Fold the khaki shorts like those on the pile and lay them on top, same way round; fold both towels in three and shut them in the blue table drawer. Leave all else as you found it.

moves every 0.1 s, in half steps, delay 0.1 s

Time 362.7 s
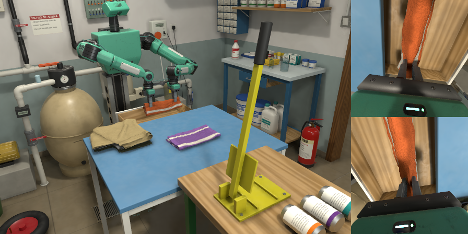C524 R445677700500600499546499411014e368575673 L485677721501600499454501589014e519638805

R456522554e498504498 L456522554502498500500
R457526552502498500500e502510500 L455526552
R459528549 L457528552
R461532551 L459532551
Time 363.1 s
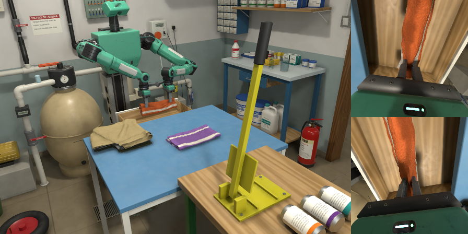C524 R436682711500600500547500412014e368575673 L476682732501600500453500588014e519641813

R461536551500498500500 L461536551
R464544546 L465542548500498500500
R470548541 L470548541
R473556538 L473554536
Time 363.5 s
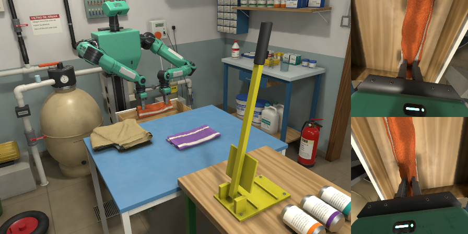C524 R428691721500600500548500412014e369580673 L468691743500600500452500588014e517644820

R476556531 L476556531
R484548520e502548502 L484546522
R492534510e489554498 L492534512
R495518503e487538497 L497518505
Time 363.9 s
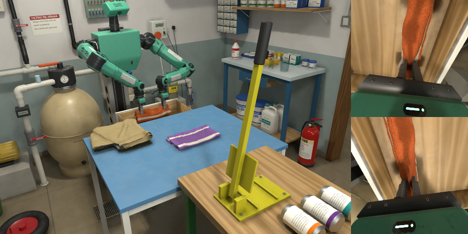C524 R425703727500600500548500412014e371592674 L464703748500600500452500588014e515648826

hold
R498498500
hold
hold
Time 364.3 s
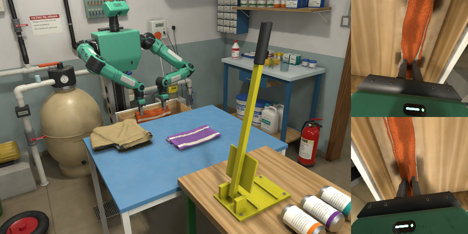C524 R424704727500600500548500412014e370594674 L464704748500600500452500588014e514649827

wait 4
R498500500500500500508 L498500500500500500507
hold
R498502502500500500510 L498500500500500500510
R498502502500500500505 L498500500500500500506
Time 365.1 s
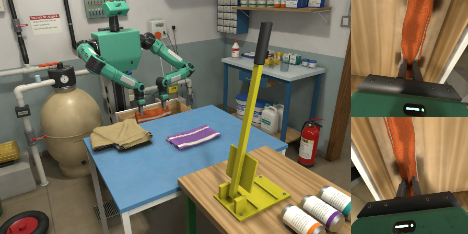C524 R424704727500600500548500412024e370594674 L464704748500600500452500588014e514649827

hold
R496500501500500500503 L496500501
L496500501500500500503
hold
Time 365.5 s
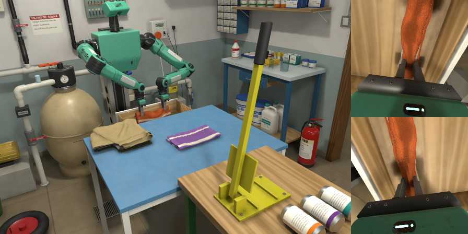C524 R424705727500600500548500412024e370595674 L464704748500600500452500588021e514649827

R498498500
hold
hold
hold
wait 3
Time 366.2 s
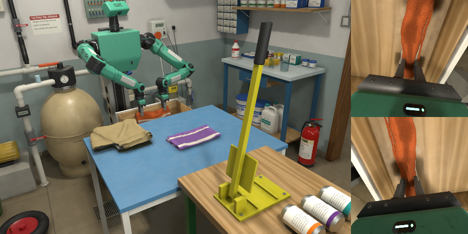C524 R424704727500600500548500412024e370595674 L464705748500600500452500588024e514649827

R496498499500500500494 L496496499500500500494
R491496498502500502500 L491496498502500502500
R484496493504500501492 L484496493504500501492
R478496490507500503500 L477496488507500503500
R467498486507500505494 L468498484507500503494
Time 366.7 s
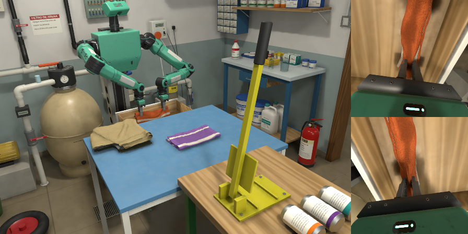C524 R422704726499600502548503412014e367594673 L462704747499600503452497588014e513650823

R461498481507500505500 L462498483507500505500
R455500481509500504500e445510481 L455500481507500505500
R453500481509500502500e433524481 L455500481509500504500
R460500484507500503495e444518485 L462500483507500503494
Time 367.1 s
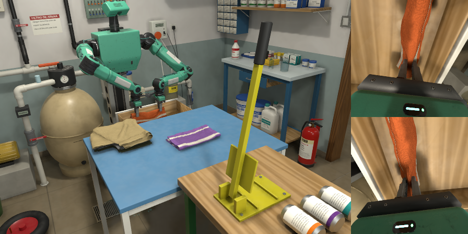C524 R416704722496600507548509413012e360594670 L455704744496600507452492588013e510654817

R473500489 L475500489
R489500496 L487500495
hold
L498498502
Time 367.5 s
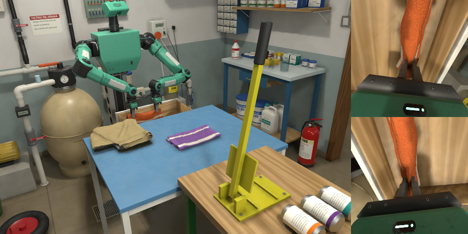C524 R410704719495599510548512413012e352596668 L449704741495599510453488587012e506657811

hold
hold
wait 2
R497504507 L499504506
R498508513 L500510512
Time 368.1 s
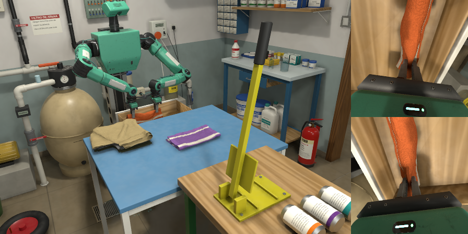C524 R410705720495599510548512413012e352597668 L449705741495599510453488587012e506657812

R503514516498500498500 L503514516498500498500
R511516516496500499500 L511514516496500499500
R519514512493500497500 L521512512493500497500
R527508505491500496500 L527508505491500496500
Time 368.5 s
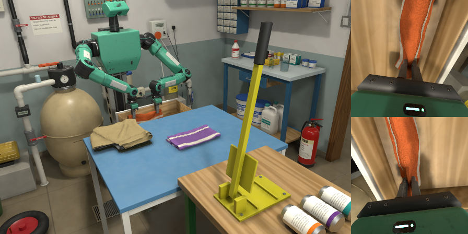C524 R412708723495600508548509413012e356600669 L451708744495600508453491588012e508656817

R531504500491500494500 L531506502491500494500
R532504498489500494500 L532504498488500492500
R532504498488500492500 L532502498488500492500
R531504500488500492500 L533502499489500494500
